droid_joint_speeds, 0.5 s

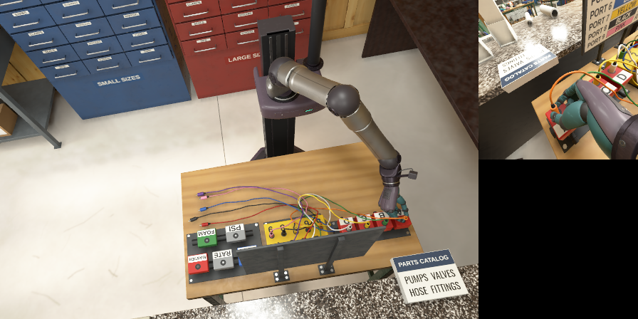R joints -25 67 23 85 64 -46 17, 616 360 122, 46 55 -70, 64 -75 -16, 3, tips 16 34 124, 16 61 126, 7 45 65, -10 42 58, -22 41 53. Torso joints 855. Base. Camera 1012 -174 1408, -51 -4 -86, 12 99 -12

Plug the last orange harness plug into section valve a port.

[0.00, 0.00, 0.00, 0.00, 0.00, 0.00, 0.01, 1.00, -0.001, 0.007, -0.002, 0.000, -0.009, -0.004, 0.000, 0.000, -0.002, 0.000, 0.000, -0.002, 0.001, 0.002, -0.002, 0.000, 0.000, 0.000, 0.000]
